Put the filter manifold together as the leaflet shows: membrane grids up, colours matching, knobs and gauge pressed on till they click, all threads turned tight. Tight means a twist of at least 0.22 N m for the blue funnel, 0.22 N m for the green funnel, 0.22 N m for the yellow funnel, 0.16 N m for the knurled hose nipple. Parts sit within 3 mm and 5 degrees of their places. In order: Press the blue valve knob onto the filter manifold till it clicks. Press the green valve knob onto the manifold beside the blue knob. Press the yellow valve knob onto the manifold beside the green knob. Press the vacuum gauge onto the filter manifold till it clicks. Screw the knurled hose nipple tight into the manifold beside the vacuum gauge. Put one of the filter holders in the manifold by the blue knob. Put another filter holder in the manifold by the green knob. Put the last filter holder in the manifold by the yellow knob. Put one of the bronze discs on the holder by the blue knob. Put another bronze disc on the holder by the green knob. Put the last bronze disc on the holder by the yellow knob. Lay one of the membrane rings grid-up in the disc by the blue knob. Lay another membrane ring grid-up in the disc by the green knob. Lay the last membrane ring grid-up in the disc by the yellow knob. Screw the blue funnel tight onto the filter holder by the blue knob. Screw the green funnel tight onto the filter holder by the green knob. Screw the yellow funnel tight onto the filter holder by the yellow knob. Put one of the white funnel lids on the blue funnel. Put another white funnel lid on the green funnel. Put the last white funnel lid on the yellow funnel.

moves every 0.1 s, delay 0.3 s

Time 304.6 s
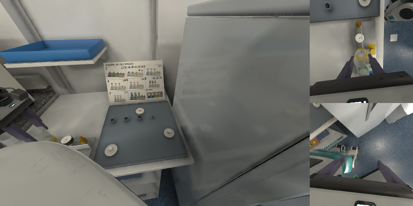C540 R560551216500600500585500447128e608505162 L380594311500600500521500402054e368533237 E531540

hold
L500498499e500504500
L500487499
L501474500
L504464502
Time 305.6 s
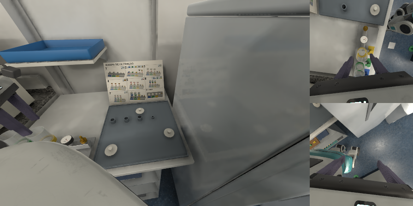C540 R560551216500600500585500447128e608505162 L382579313500600500543501410066e368529240 E531540

L541516530500485499500
L541517530500485499500
L541517530501485500500
L541516530501486500500
L540516530501486499500
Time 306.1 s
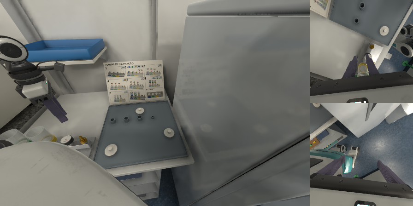C540 R560551216500600500585500447128e608505162 L403584328500600499566500424033e367527260 E531540

L540516530501485499500
L540516530500485500500
L541516530500486500500
L541516530501486500500
L541516530501485500500
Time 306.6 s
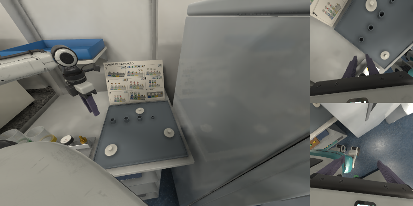C540 R560551216500600500585500447128e608505162 L425593344500600500584500445033e372531287 E531540

L540516530501485500500e531517537
L540516530501486499500
L541515531501486499500
L540517530501486500500
L539517529501484500500
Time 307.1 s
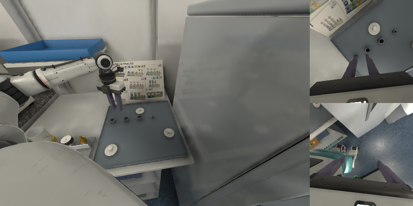C540 R560551216500600500585500447128e608505161 L450603361500600499596500473033e392544315 E531540

L536516527501484500500
L528516522502489500500
L520515516502495500500
L510511509
L502506503
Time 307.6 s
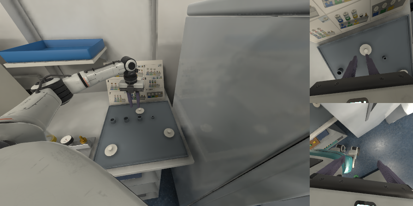C540 R560551216500600500585500447128e608505161 L470612376500600499600500499033e413551327 E531540

L499503500
hold
hold
hold
hold
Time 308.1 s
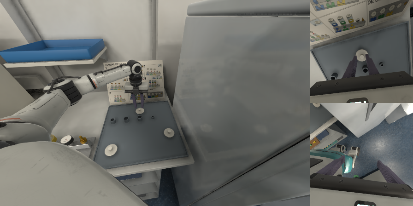C540 R560551216500600500585500447128e608505162 L473616378500600500600500500033e416553328 E531540

L501507499
L501513498
L501515499
L501513500
L500508500
hold
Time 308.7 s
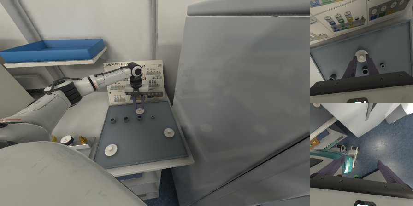C540 R560551216500600500585500447128e608505161 L473619377500600500600500500033e416554328 E531540

L500500500
L500500500500500500467
hold
hold
hold
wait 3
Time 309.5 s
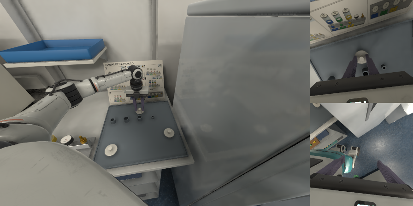C540 R560551216500600500585500447128e608505162 L473622377500600500600500500023e416555328 E531540

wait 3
L496488498
L490477494
L477473487500498500500
L465475481499496500500
L458479478499495500500e459483479
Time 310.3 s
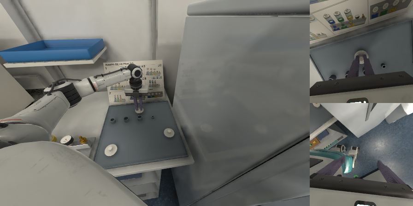C540 R560551216500600500585500447128e608505161 L472619377500600501600500500016e416555327 E531540

L456482476499495500500
L455483475499495500500
L455484475499495500500
L455484476499495500500
L454484476499496500500
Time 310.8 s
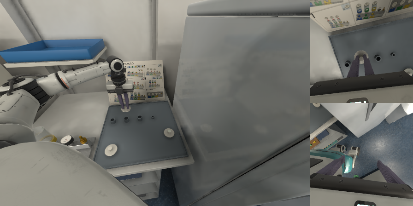C540 R560551216500600500585500447128e608505162 L449606365500600501600500509016e392545315 E531540

L455484476499496500500
L455484475499495500500
L455484475499495500500
L455484476499496500500e483486459
L455484476499496500500e487488460
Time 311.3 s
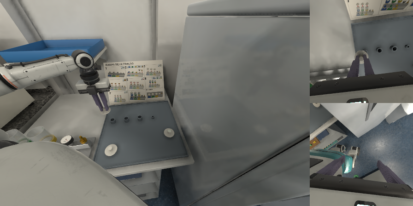C540 R560551216500600500585500447128e608505162 L424597352500600501598500517016e375534294 E531540

L455484476499495500500
L455484476500495501500
L455484476500495501500
L455484476499495500500
L455483476499495500500e499496467
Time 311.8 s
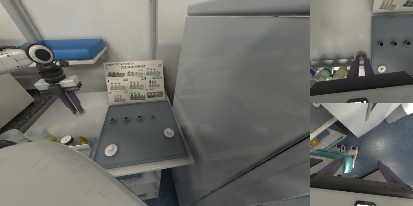C540 R560551216500600500585500447128e608505162 L402589340501600500597499525016e369527275 E531540

L456484476500496501500e500499468
L456484476500496501500
L455484476499495501500
L455484476499495500500
L455484476500495501500
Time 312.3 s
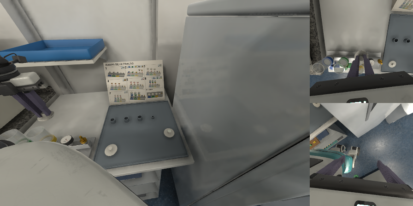C540 R560551216500600500585500447128e608505162 L375579326500600501594499534016e367523252 E531540

L455485476500495501500
L454487476500495501500
L454492476500495501500
L456503477499495501500
L461514479499496501500
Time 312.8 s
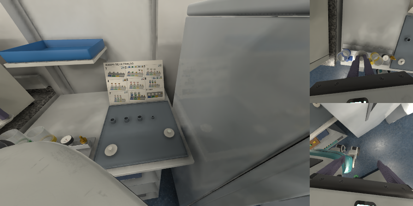C540 R560551216500600500585500447128e608505162 L352572314501600500591499542016e369521243 E531540

L474522487
L488524494
L496517498
L499508500
L500503500
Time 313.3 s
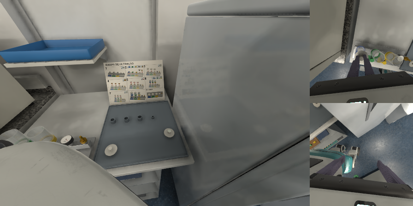C540 R560551216500600500585500447128e608505162 L333579304500600500588500547016e369524239 E531540

hold
hold
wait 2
L500504501
L500508501
L500510501
